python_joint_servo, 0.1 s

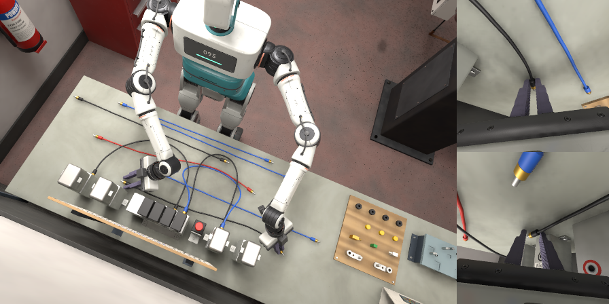R joints 89 -10 -122 43 -108 87 -61, 643 -133 18, 35 -62 -70, 87 49 0, 30. L joints 92 41 -116 49 -102 63 -103, 649 539 18, 25 43 -87, -87 50 0, 12. Torso joints 378. Base. Camera 780 214 1241, -33 -1 -94, -37 92 12
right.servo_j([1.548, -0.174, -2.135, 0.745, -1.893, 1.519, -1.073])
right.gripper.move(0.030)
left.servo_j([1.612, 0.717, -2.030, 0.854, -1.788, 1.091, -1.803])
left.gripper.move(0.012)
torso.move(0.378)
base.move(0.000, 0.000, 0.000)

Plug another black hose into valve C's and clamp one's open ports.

right.servo_j([1.547, -0.175, -2.135, 0.743, -1.893, 1.519, -1.074])
right.gripper.move(0.000)
left.gripper.move(0.000)
